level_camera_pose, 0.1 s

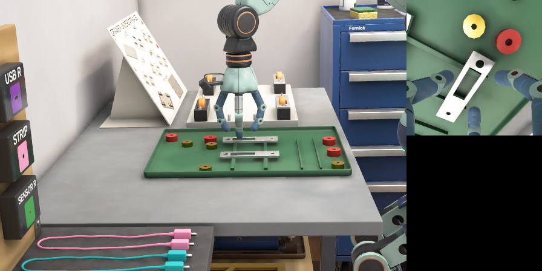R 69 436 1549, -1 100 -1, 8 1 100, 58, tips 0 -37 147, 32 19 146, -32 19 146. Base. Camera 1238, -1 28 96, 100 4 0
R517609637499600499508501600058t500500500i500500500m500500500 B500500500

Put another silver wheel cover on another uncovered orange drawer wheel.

R517611637499600499508501600058t500500499i499500500m501500500
